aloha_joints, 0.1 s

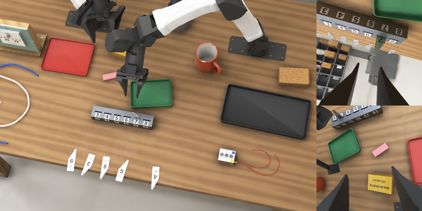R joints 65 -60 139 70 107 -119, 203 -198 156, 47 31 -83, 7 -95 -32, 75. L joints 62 23 86 39 133 52, 362 -69 121, 78 -1 -62, -3 100 -5, 34. Camera 992 239 1647, -37 -13 -92, -21 98 -5
[1.079, 0.406, 1.500, 0.687, 2.329, 0.912, 0.46, 1.133, -1.047, 2.434, 1.229, 1.865, -2.077, 1.00]

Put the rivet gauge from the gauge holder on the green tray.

[1.072, 0.429, 1.476, 0.687, 2.330, 0.873, 0.46, 1.133, -1.047, 2.434, 1.229, 1.865, -2.077, 1.00]
